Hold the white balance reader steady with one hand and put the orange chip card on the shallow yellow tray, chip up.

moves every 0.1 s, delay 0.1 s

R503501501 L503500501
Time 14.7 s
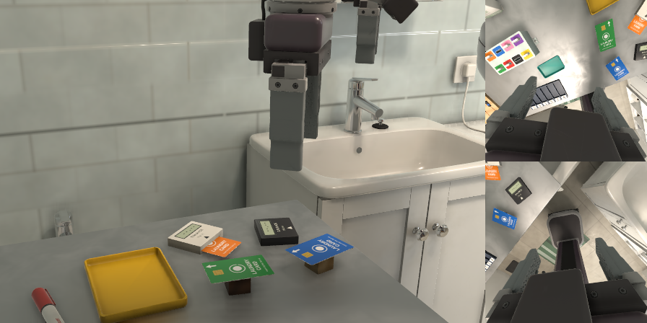C519 R556536489500600500525500597094e606424496 L518543386500600499524501597094e566430398

R495505497496502501500 L501504507501501501500
R481513493490505503460 L498510518501502503478
R468520490486507505460 L494517528501503504500
R461525489485507506460 L493521535501504505500
R459527489485507506460 L493522538502504505500
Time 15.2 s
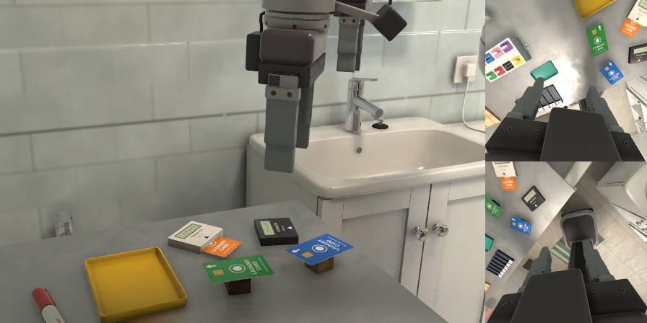C519 R547543486496599486532515594041e599428498 L516548395496600500527501596072e564431401

R459527488485507507474 L494523539502503505500
R459527487485507508500 L494523538502503505500
R460528487485507509500 L495524537503504505500
R460528487485507509500 L494525537503503505500
R460528487485508509500 L494527536503503505500
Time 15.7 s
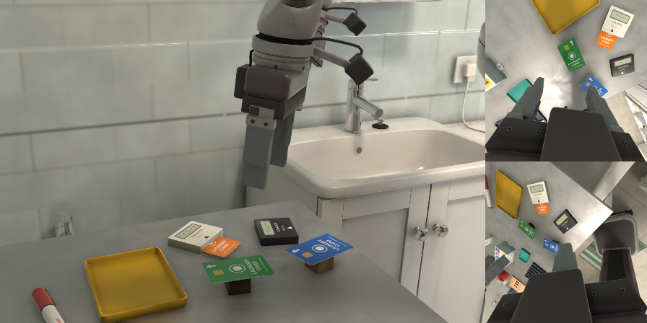C519 R524558479482591462540542582000e582445501 L511560415488599503534501594072e556438411

R462528487485508509500 L494528535502504505500
R463529487485508510500 L494529534502504505500
R463530486486508511500 L494530532503503505500
R465530486486508511500 L494531530504503505500
R467531485486508511500 L499537526503504503500
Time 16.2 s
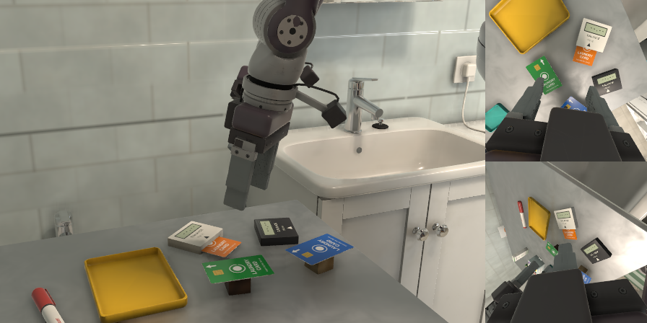C519 R500575471462573443542569560000e569476503 L505577435480598507539501592072e549455424

R470532484487508511500 L502540522503504503500
R476530485488508512500 L501538517503504504500
R483525486488508512500 L498531511503504504500
R492515491491506509500 L500519505503503504500
R500505496495503505500 L503507501
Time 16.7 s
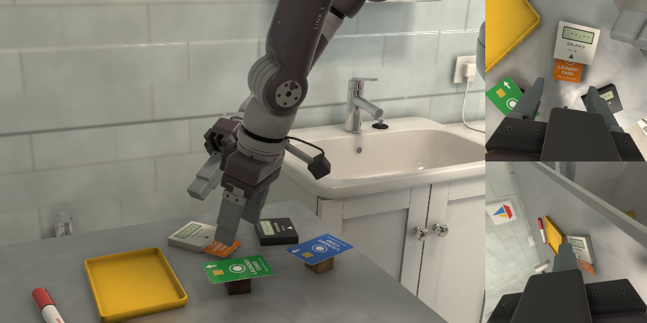C519 R487590464445553436535585540000e567501501 L502594444477597511545501589072e551473428

hold
L513505496
hold
hold
hold
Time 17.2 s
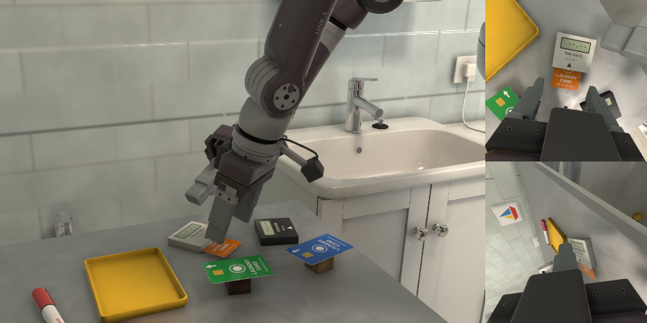C519 R486590464442550435534587537000e568506501 L499593445473595513545501589072e553475427

hold
R505498499 L519509493
L520510493
R505498499
hold
hold
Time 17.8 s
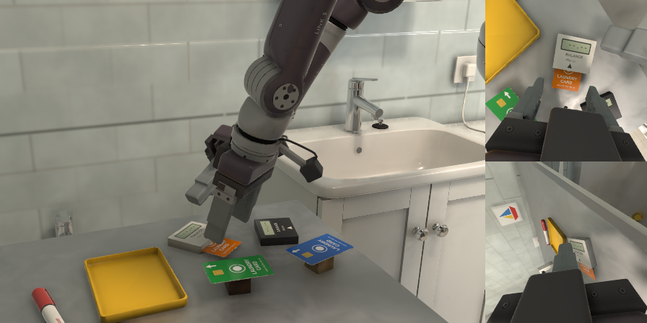C519 R486590464442550435534587537000e568506501 L499593445473595513545501589072e553475427

R505506496 L520517495498500494500
R505513493 L518524496497500492500
R502515492 L517528495497500493500
R500511493 L514524495
R502505495 L514517496
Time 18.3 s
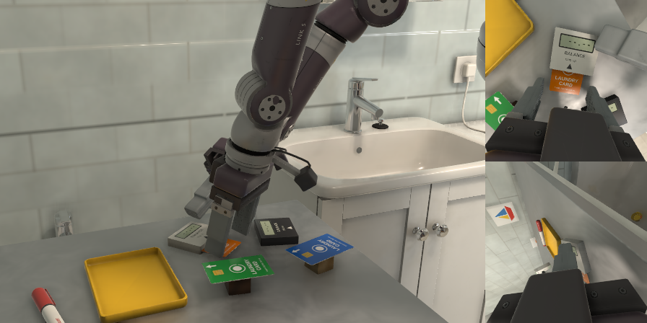C519 R485597461443550435534587537000e568513500 L498600446479597510545501589072e544479431

R505501497 L515512495
R506501499
R505502500 L520509493
R505502500
hold
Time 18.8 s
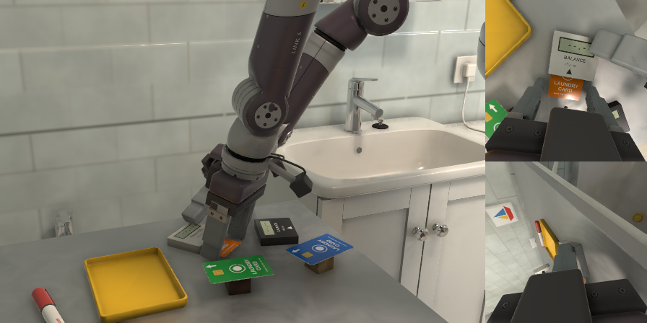C519 R485598461442549435533587537000e568515499 L497601446478597510545501589072e544480431

hold
L519509493500500497473
hold
hold
R507502499
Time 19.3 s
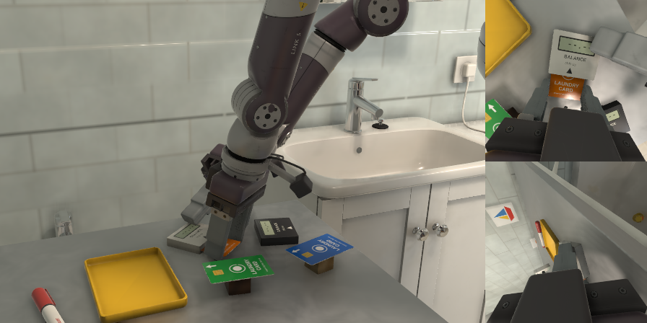C519 R485598461442549435533587537000e567515500 L497601446478597510545501589053e544481431

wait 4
L526510490
L532510487
L538510483500502497500
L540509482500503497500
R505497498500500500500 L517508492499501498500
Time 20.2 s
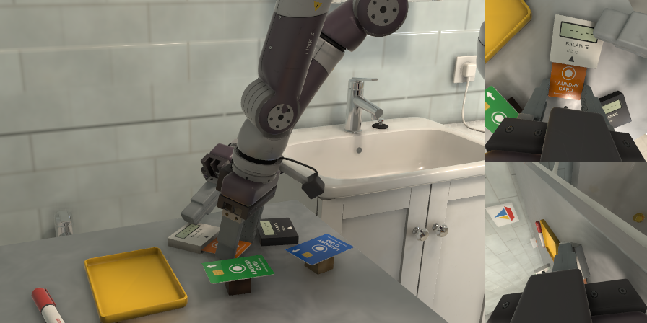C519 R484597461442549435532587536000e567515500 L497599446475596512545501590054e547480429

hold
hold
R504499499 L517508494500500498500
R508503499
hold
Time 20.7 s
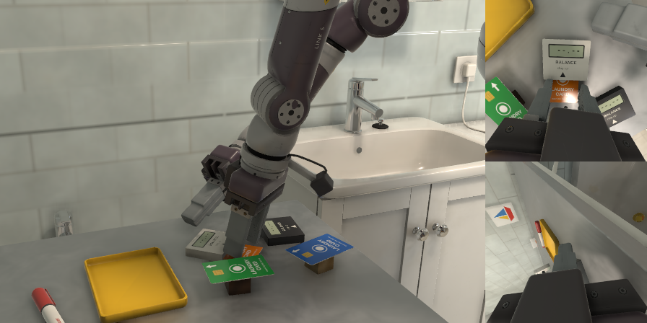C519 R485598461442549435533587536000e568515499 L502599444477597510545502589045e550479429

L525516493500500493500
L524517492
hold
L516517496
R504495500500498500500 L516515496502499494516
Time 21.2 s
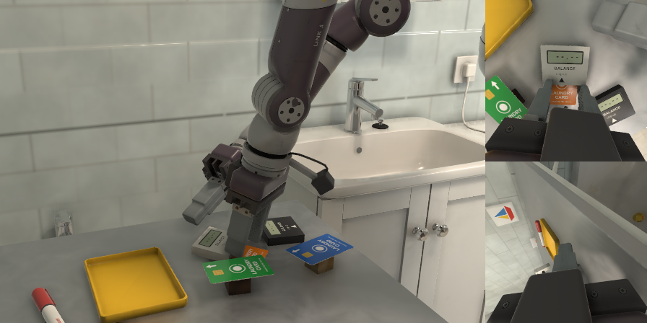C519 R485598461442549435533587536000e568515499 L505599443478597508546503589045e548478430

R506489501502494499500 L512511496502496492500
R508485505503491498500 L505505497502493492500
R511484511503490498500 L503502497502493492500
R513486515503489498500 L505502495502493492500
R515489514503489498500 L508502494501493492500
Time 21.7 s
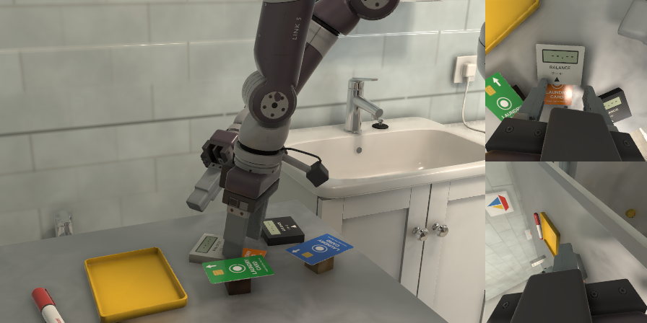C519 R488592466454554429529584545000e565507504 L504599442487599506537499593061e539474432

R513492510502490498500 L508503495501494493500
R509495505501494499500 L507503496501496496500
hold
hold
hold
hold
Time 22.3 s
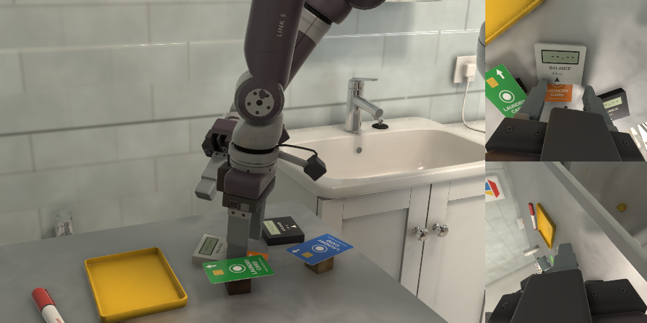C519 R490591469461556427527583549000e563505507 L505599441492600505531498595061e538474431

hold
R504498497
R503497497
hold
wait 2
R507498504 L504496500
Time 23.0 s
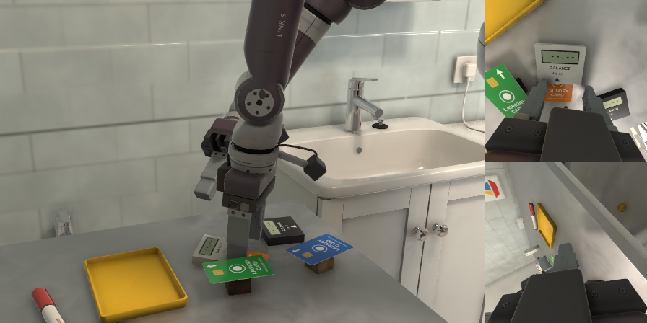C519 R490591469461556427526583549000e563505507 L505599441492600505531498595061e538474431

R511498510 L504488500
R513498515 L503482500
R515498517500500501500 L501483500501499500525
R515498518 L489491501500496500500
R514499518 L476498501500493500500
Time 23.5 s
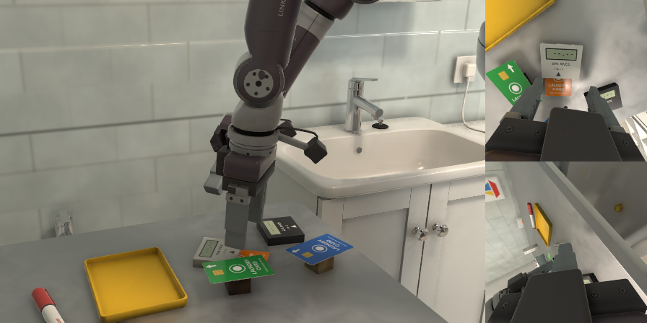C519 R494591476461556427526583549000e564503511 L505592440492600505530497595086e539468430

R511500514 L472502500499491500500
R509499510 L475503500499491500500
R507498505 L485501499
R505498501 L497500499
L503500500500500501500
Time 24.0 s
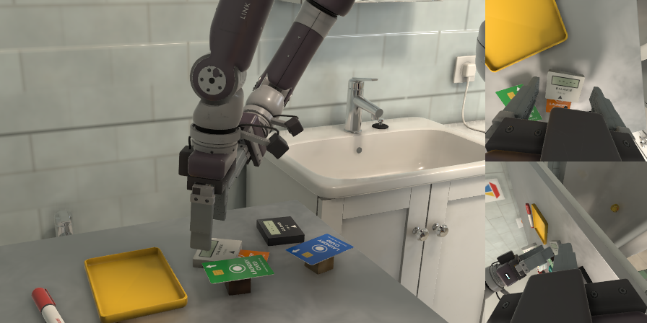C519 R497591482461556427526583549000e566501516 L492592440492600503518498598086e536472429

hold
hold
L502501500500500500500
hold
R504498499
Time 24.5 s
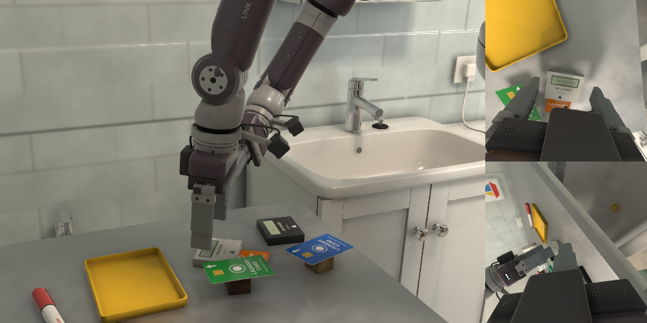C519 R497591482461556427526583549000e566501516 L492592441492600503518499598086e536472430

R504498500
hold
hold
hold
L502510499
L502519499499499501500
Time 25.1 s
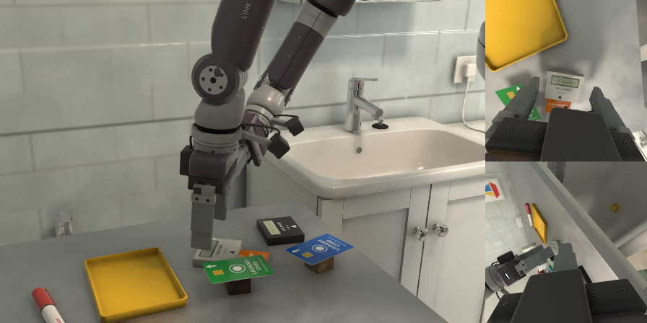C519 R497591482461556427526583549000e566501516 L492593441492600503518499598086e536474430

L502520499
L502516499
L502511499
L503506500
L503503500
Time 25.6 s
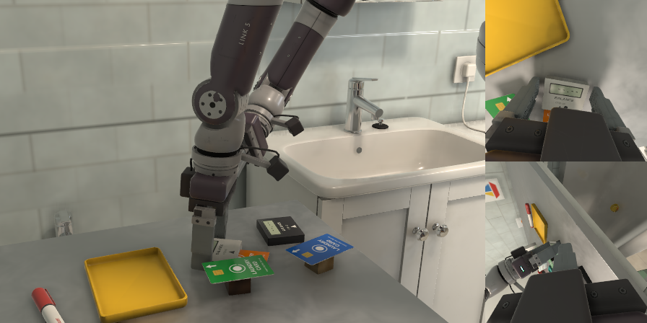C519 R497591482461556427526583549000e566501516 L492601440492600502517500599086e535480430

hold
hold
L502500499500500500474
hold
hold
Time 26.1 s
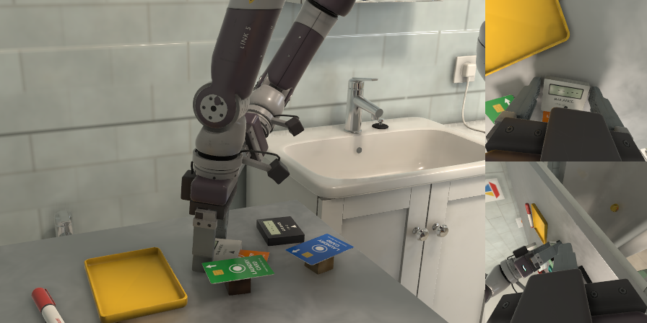C519 R497591482461556427526583549000e566501516 L492602440492600502517500599070e535481430

L502500500
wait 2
L502500500500501500500
L500499506500507500500
L497499512500512500500
L496499516500514500500
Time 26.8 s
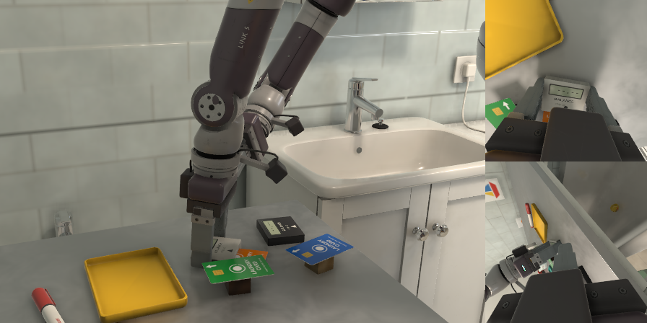C519 R497591482461556427526583549000e566501516 L491601443492600502526500597070e535481432

L495500519500515501500
L495499521500515501500
L495499520500515500500
L495500520500515500500
L494500519501515500500
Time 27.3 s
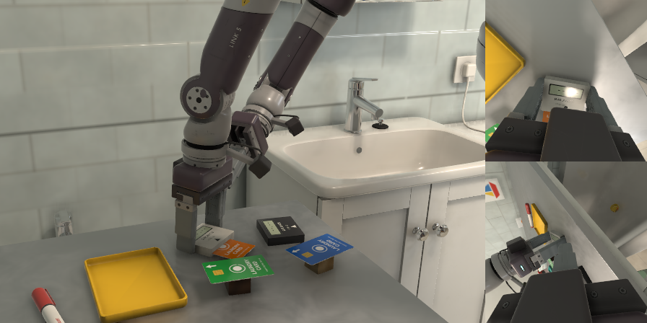C519 R497591482461556427526583549000e566501516 L487601453493600504550500587070e536484436

L496500516501514500500
L498500513500514501500
L501500506500509501500
L503500501
hold
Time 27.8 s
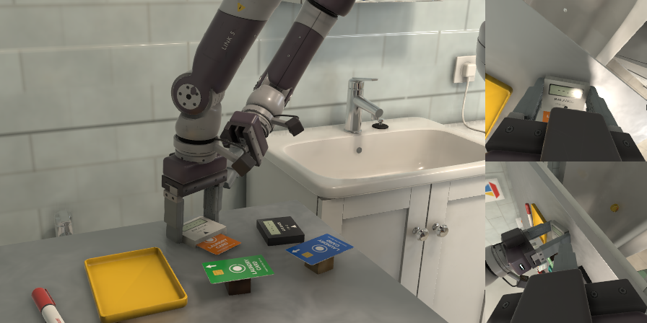C519 R497591482461556427526583549000e566501516 L484602460494600506567500574070e536488440

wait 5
L505500498
hold
L505500499
hold
L505500499500500500510
hold
